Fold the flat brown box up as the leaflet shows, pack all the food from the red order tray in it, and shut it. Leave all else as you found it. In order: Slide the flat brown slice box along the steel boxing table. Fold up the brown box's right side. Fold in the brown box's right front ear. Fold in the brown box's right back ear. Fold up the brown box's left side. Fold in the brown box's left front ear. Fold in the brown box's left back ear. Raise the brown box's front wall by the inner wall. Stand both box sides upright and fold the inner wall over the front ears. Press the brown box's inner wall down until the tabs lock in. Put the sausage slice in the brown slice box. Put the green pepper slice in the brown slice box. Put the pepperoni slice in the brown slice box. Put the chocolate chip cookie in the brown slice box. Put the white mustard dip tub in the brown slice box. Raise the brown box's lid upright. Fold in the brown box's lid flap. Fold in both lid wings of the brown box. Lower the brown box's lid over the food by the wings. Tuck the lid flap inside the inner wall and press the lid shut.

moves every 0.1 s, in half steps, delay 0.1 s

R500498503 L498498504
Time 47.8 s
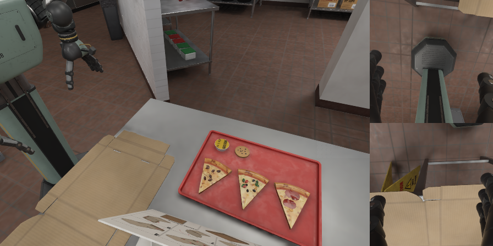C543 R363624340499600500538500593126t500425645i523574647m500574647r477574647e298516328 L397606437500600501462501408126t500576645i523426647m500426647r477426647e404509508

R498504504505506493500t500503500i500496500m500496500r500496500
R498514504513514481500t500507500i500493500m500493500r500493500
R497522503516518473500t500510500i500490500m500490500r500490500
R494524502518518471500t500510500i500490500m500490500r500490500
R497522503519520473500t500509499i500490499m500490499r500490499
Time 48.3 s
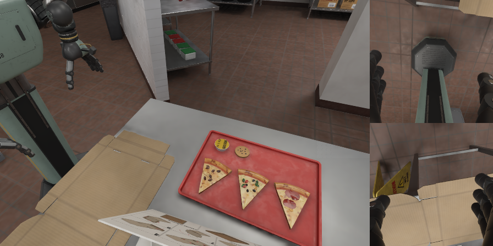C543 R363628341514599509546486588114t500433646i523565647m500565647r477565647e288524323 L397606437500600501462501408126t500576645i523426647m500426647r477426647e404509508

R498524504519520473500t500507499i500490499m500490499r500490499 L500500503
R498520504516518476500t500506500i500489500m500489500r500489500
R501518510513512478500t500506500i500489500m500489500r500489500e435654495
R501514510511510482500t500508500i500489500m500489500r500489500e454664505
R498516507510512484500t500509500i500489500m500489500r500489500e460654521
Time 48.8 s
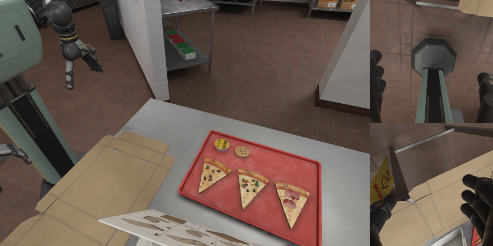C543 R365634342538590520552461576088t500442645i523548647m500548647r477548647e265557318 L396606437500600501462501408126t500576645i523426647m500426647r477426647e404509508

R490522501514518480500t500509500i500489500m500489500r500489500e447642543
R495522504517518474500t500509500i500488500m500488500r500488500e442620555
R497524505517520474500t500510500i500488500m500488500r500488500e444602564
R498524507517520474500t500510500i500488500m500488500r500488500e448594571
R498526507518520471500t500510500i500488500m500488500r500488500
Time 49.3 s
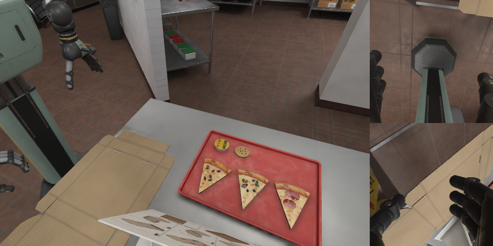C543 R364640343559577525553440560059t500455645i523531647m500531647r477531647e252594330 L396606437500600501462501408126t500576645i523426647m500426647r477426647e405509508

R500526506518520471500t500510500i500489500m500489500r500489500
R500526506518520471500t500511500i500495500m500495500r500495500
R498526507518520471500t500512500i500496500m500496500r500496500
R498526507519520473500t500512499
R499524508519520473500t500506500i500499500m500499500r500499500
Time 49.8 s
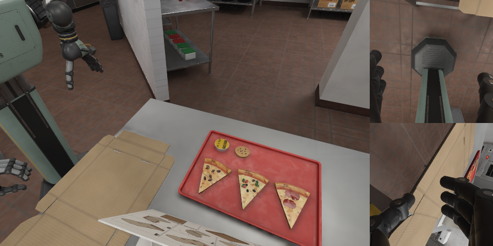C543 R364647344581554523544419538033t500469646i523520647m500520647r477520647e240616355 L396606437500600501462501408126t500576645i523426647m500426647r477426647e405509508

R501526507518520471500t500509498i500495499m500495499r500495499
R502526509516518473500t500502500i500499500m500499500r500499500
R505526509517518474500t500504500
R508526506517518474500t500506498i500498499m500498499r500498499
R512526508517518474500t500514495i500494498m500494498r500494498
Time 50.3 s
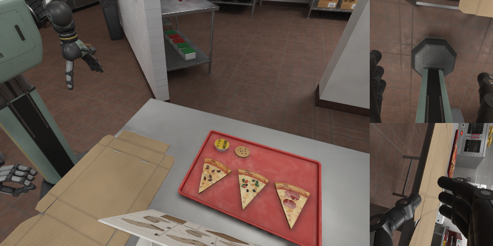C543 R366654345595529514526405516023t500477645i523518646m500518646r477518646e238628378 L396606437500600501462501408126t500576645i523426647m500426647r477426647e405509508

R518526508516518476500t500501500i500502500m500502500r500502500
R526526509513516478500
R533522508511512482500
R536514505506508489500i500502501m500502501r500502501
R537508503503504495500t500499501
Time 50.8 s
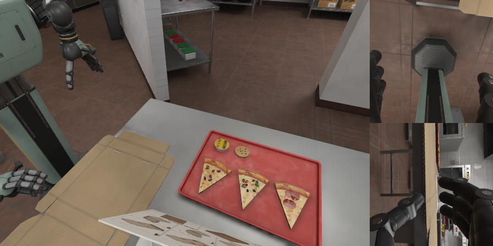C543 R373660347600508503508400501021t500480644i523519646m500519646r477519646e246637394 L397606437500600501462501408126t500576645i523426647m500426647r477426647e404509508

R534506502
R533506501
R534504502
R531502502
R518502503
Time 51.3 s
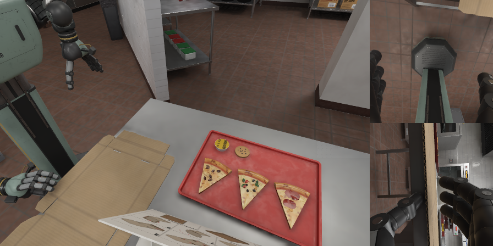C543 R383662347600507502507400501022t500479645i523519647m500519647r477519647e254641393 L397606437500600501462501408126t500576645i523426647m500426647r477426647e404509508

hold
hold
hold
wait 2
R497496503
hold
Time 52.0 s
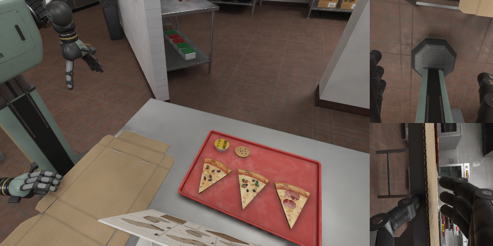C543 R385662347600507502507400500022t500479645i523519647m500519647r477519647e255642392 L397606437500600501462501408126t500576645i523426647m500426647r477426647e404509508

R497498503
hold
hold
Rt500502500i500498500m500498500r500498500
Rt500505500i500495500m500495500r500495500
Rt500505500i500495500m500495500r500495500
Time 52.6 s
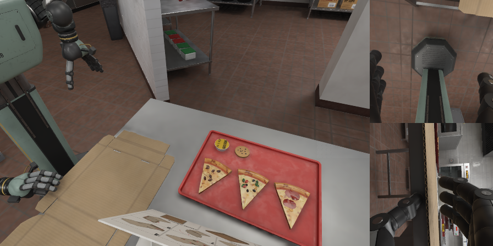C543 R384662347600507502507400500021t500480645i523518647m500518647r477518647e255642392 L397606437500600501462501408126t500576645i523426647m500426647r477426647e404509508

Rt500505500i500495500m500495500r500495500
Rt500505500i500495500m500495500r500495500
Rt500505500i500495500m500495500r500495500
Rt500505500i500494500m500494500r500494500
Rt500500499i500494500m500494500r500494500
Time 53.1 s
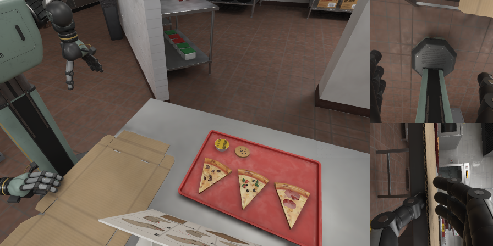C543 R384662347600507502507400500006t500487645i523511647m500511647r477511647e255642392 L397606437500600501462501408126t500576645i523426647m500426647r477426647e404509508

Rt500499500i500494500m500494500r500494500
Rt500505498i500498499m500498499r500498499
Rt500516493i500494496m500494496r500494496
Rt500527485i500489493m500489493r500489493
Rt500529482i500486492m500486492r500486492
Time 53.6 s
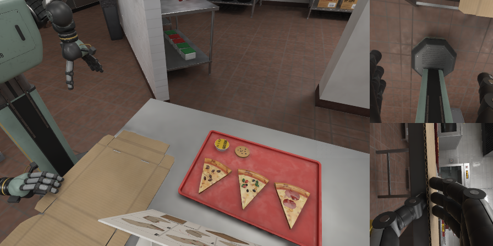C543 R384662347600507502507400500000t500490644i523506646m500506646r477506646e255642392 L397606437500600501462501408126t500576645i523426647m500426647r477426647e404509508

hold
Rt500527483i500485493m500485493r500486493
R500498506
R503498516
R508498528
R510498533
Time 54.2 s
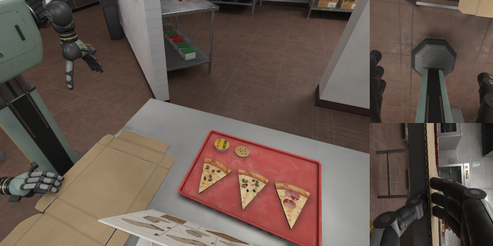C543 R385662348600507502507400500000t500491644i523506646m500506646r477506645e255642393 L397606437500600501462501408126t500576645i523426647m500426647r477426647e404509508

R513498539
R515498548
R519498555
R522498565
R526498573
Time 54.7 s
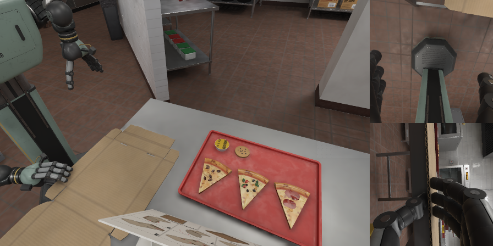C543 R389662359600507502507400500000t500491644i523506646m500506646r477505645e256643401 L397606437500600501462501408126t500576645i523426647m500426647r477426647e404509508

R528500581
R533500590
R536500596e524500567
R540498601e526498570
R542498604
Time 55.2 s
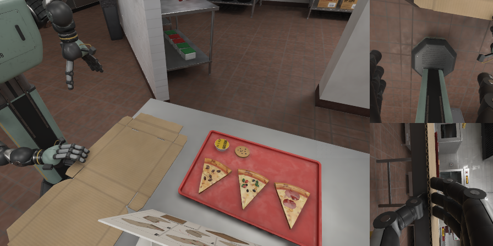C543 R397662382600506502506400501000t500491644i523506646m500506646r477505645e260643416 L397606437500600501462501408126t500576645i523426647m500426647r477426647e404509508

R544500605e520496544
R544500602e515498527
R542500601e514502507
R541498597e516506494
R539500588i500484491r500487494e522510492
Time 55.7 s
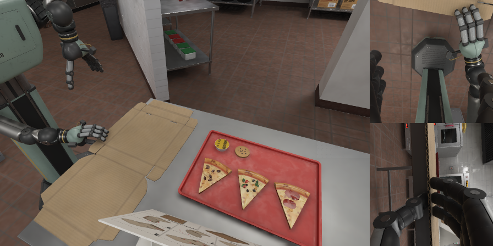C543 R410662409600506502506400501000t500491643i523506646m500506646r477505645e265642426 L397606437500600501462501408126t500576645i523426647m500426647r477426647e404509508

R536500578501500502500e525512489
R532498570e529512485
R527498561e529510488
R523500551e529508491
R520500544e528508489
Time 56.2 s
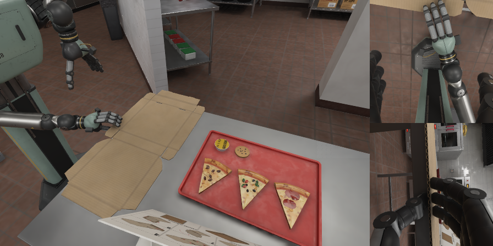C543 R419662430600507501507400500000t500491643i523506646m500506646r477505645e272645424 L397606437500600501462501408126t500576645i523426647m500426647r477426647e404509508

R517500538e528508489
R515500532e523506496
R511500525e520504496
R505500515e513502494
R501500504
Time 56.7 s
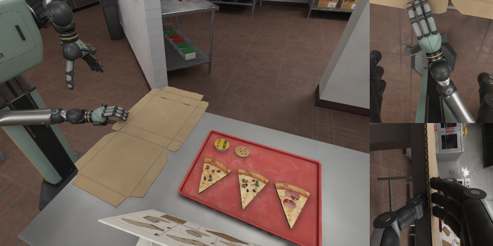C543 R424662440600507501507400500000t500491643i523506646m500506646r477506645e278647422 L397606437500600501462501408126t500576645i523426647m500426647r477426647e404509508

hold
hold
R501500502498496501500
R504500502498492501500
R506498500500492500500
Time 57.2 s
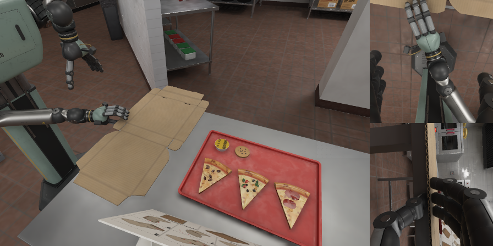C543 R425662440600507503507400501000t500491643i523506646m500506646r477506645e279647422 L397606437500600501462501408126t500576645i523426647m500426647r477426647e405509508

R503498500500494500500
hold
L497498500
R500500500
hold
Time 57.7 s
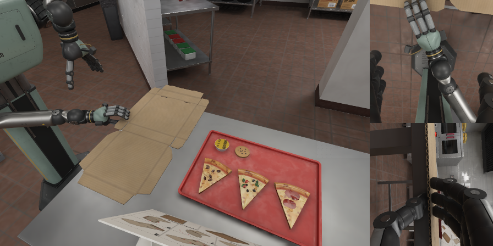C543 R426662441600507506507400501000t500491643i523506646m500506646r477506645e280647419 L397606437500600501462501408126t500576645i523426647m500426647r477426647e405509508

Rt500521488i500488494m500489495r500490496 L504500502498494501500t500498500i500502500m500502500r500502500
Rt500507497i500496499m500496499r500497499 L530510513497468508500t500495500i500505500m500505500r500505500
Rt500499500i500501500m500501500r500501500 L560520527496442517500t500492500i500508500m500508500r500508500
R500498500 L575526535496428522500t500490500i500510500m500510500r500510500
Ri500501499 L577526537493426522500t500490500i500510500m500510500r500510500
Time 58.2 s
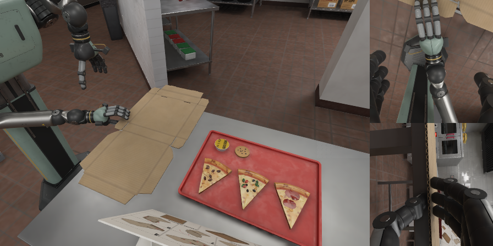C543 R426662440600507506507400501000t500489644i523507646m500507646r477507646e280647419 L405609441492600497491496400119t500569645i523433647m500433647r477433647e408514514

Rt500500499m500501500r500501500 L575526535494426521500t500491500i500511500m500511500r500511500
R492498499t500497500i500503500m500503500r500503500 L573524535494426521500t500493500i500511500m500511500r500511500e514550562
R472496498t500492500i500508500m500509500r500509500 L571524533494426521500t500494500i500511500m500511500r500511500e509548559
R449494496t500487500i500511500m500512500r500512500 L571524533494428521500t500494500i500511500m500511500r500511500e505546554
R435494493500496500500t500488501i500512501m500512501r500512501 L564526532496428520500t500493500i500511500m500511500r500511500
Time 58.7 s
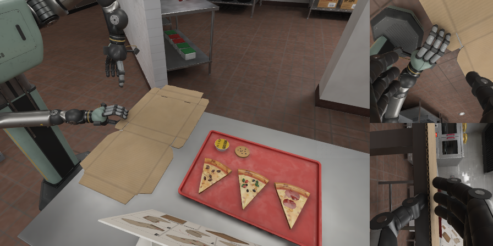C543 R422662440600507506507400501010t500485644i523512646m500513646r477512646e278647419 L426616450478596480558497419091t500558646i523450647m500450647r477450647e413529531

R430492484498492504500t500493501 L555526524497426518500t500492499i500511500m500511500r500511500
R422488459494480511500 L535528512502424514500t500491499i500512500m500512500r500512500
R415484436488466516500m500502500r500502500 L510528499505424512500t500490500i500512500m500512500r500512500
R411482421484456522500t500499500 L481530484511424509500t500490500i500512500m500512500r500512500
R409482420483452526500 L459530474517426507500t500490500i500512500m500512500r500512500e506514495
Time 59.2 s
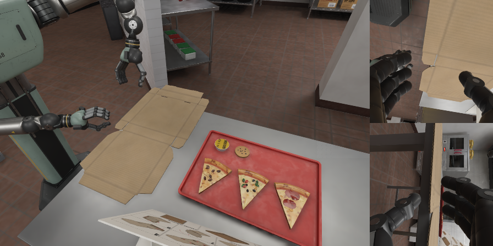C543 R402660431595518524516402510029t500476645i523522647m500522647r477522646e260644401 L436624454484593467597508476063t500547645i523466647m500466647r477466647e414541543

R412480420481452524500 L443532468519426507500t500490500i500506500m500506500r500506500e512504471
R415480420481452524500 L434532464521426506500t500489500i500505500m500505500r500505500
R416482422483452526500 L433534463521426506500t500489500
R415482420483452526500 L433534463522424507500t500488500
R415482423483452526500 L433534463522424507500t500496499i500503499m500503499r500503499
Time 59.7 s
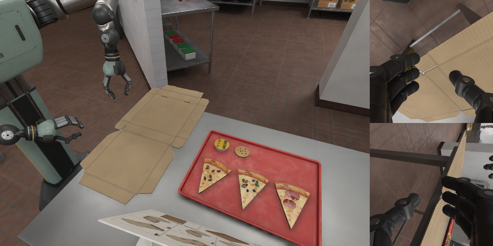C543 R377656410570545556528411536030t500475645i523522647m500523647r477523646e255624350 L421634445498598479588511546039t500533645i523476647m500476647r477476647e417543533

R415482423481452527500 L433532463521426506500t500488497i500508498m500508498r500508498e515504389
R415482423481452527500 L432534464521426506500t500497500i500501500m500501500r500501500e503488378
R421482428484456524500 L439530466521430506500t500497500i500500501m500500501r500500501e497488386
R451488455490472516500 L462518480514456504500t500500501i500496501m500496501r500496501e496498432
R481494484
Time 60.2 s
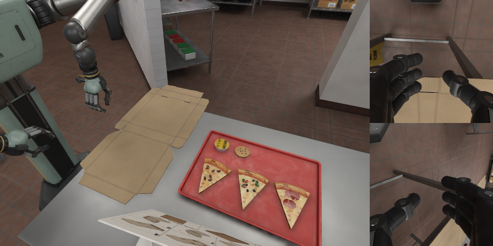C543 R355652390531566568526425561030t500475645i523522647m500523647r477523646e261591324 L404643435500600499541500591028t500525644i523479647m500479647r477479647e420543504

R497496503
hold
hold
hold
R499500498 L497498500
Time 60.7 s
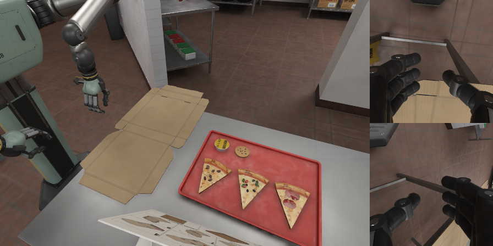C543 R354652390529567568526426562030t500475645i523522647m500523647r477523646e262589323 L404643435500600500538500592030t500525645i523477647m500477647r477477647e420543501

L497498503
hold
hold
hold
hold
R498494501 L498494501
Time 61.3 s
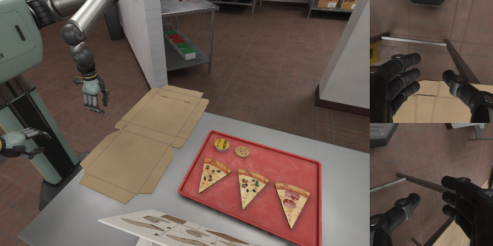C543 R354652390529567568526426562030t500475645i523522647m500523647r477523646e262589323 L403643435500600500538500592030t500525645i523477647m500477647r477477647e420543501

R498482501e504490502 L498482501e500484500
R498466501e504474502 L498466504e500468500
R498454504e503460500 L498452504e501458502
R498446504e503454497 L498446504e498454501
R497454503e502462499 L498456501e500460500
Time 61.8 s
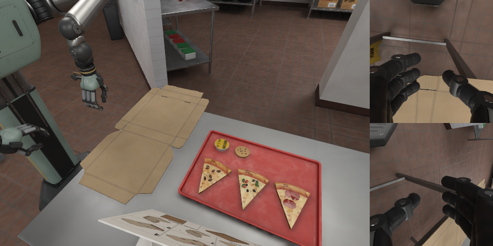C543 R354645389529567568526426562030t500475645i523522647m500523647r477523646e262583323 L403636435500600500538500592030t500525645i523477647m500477647r477477647e420536501

R498462501e503468500 L498462501e500464500
R498466501e503470500 L498466501e502466499
R498464501e503468500 L500464503e502466499
R497470503e503472503 L500472503e502470499
R498482504e503484503 L500482503e503478497
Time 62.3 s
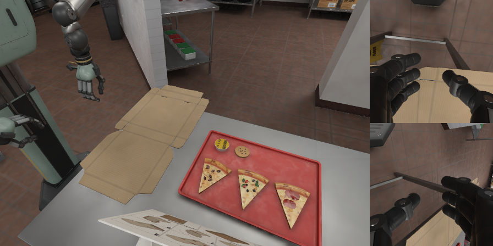C543 R354635389529567568526426562030t500475645i523522647m500523647r477523646e262572323 L403625435500600500538500592030t500525645i523477647m500477647r477477647e420526501

hold
R498498501
hold
hold
hold
